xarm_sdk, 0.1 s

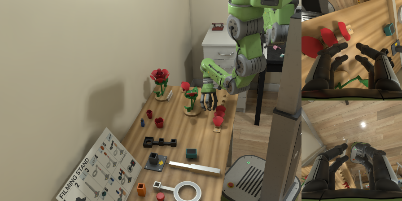R 282 -496 262, 0 0 -100, -99 -17 0, 18, tips 18 -17 147, 18 17 147, -18 17 147, -18 -17 147. L 298 144 110, -32 42 -85, 8 91 41, 18, tips 18 17 146, 18 -17 147, -18 -17 147, -18 17 147. Base. Camera -434 1219 1094, 63 -54 -56, -71 -69 -14
right.set_servo_cartesian([281.8, -495.9, 261.9, 179.8, -0.1, -80.1])
right.set_gripper_position(122)
right.move_thumb(18.1, -17.2, 146.8)
right.move_index(18.4, 16.9, 146.9)
right.move_middle(-18.4, 16.9, 146.5)
right.move_ring(-18.4, -16.9, 146.9)
left.set_servo_cartesian([298.2, 143.7, 109.8, 154.2, -18.7, -176.4])
left.set_gripper_position(121)
left.move_thumb(18.4, 17.1, 146.4)
left.move_index(18.4, -16.9, 146.7)
left.move_middle(-18.4, -16.9, 146.7)
left.move_ring(-18.4, 17.0, 146.8)
base.move(0.0, 0.0, 0.0)

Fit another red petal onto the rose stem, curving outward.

right.set_servo_cartesian([281.9, -496.4, 261.9, 179.8, -0.2, -80.1])
right.set_gripper_position(123)
right.move_index(18.4, 16.8, 147.0)
right.move_middle(-18.4, 16.9, 146.2)
right.move_ring(-18.4, -16.8, 146.9)
left.set_servo_cartesian([295.5, 88.3, 99.5, 149.1, -17.0, -162.2])
left.set_gripper_position(120)
left.move_index(18.4, -17.0, 146.9)
left.move_middle(-18.4, -17.0, 146.9)
left.move_ring(-18.4, 16.7, 146.9)
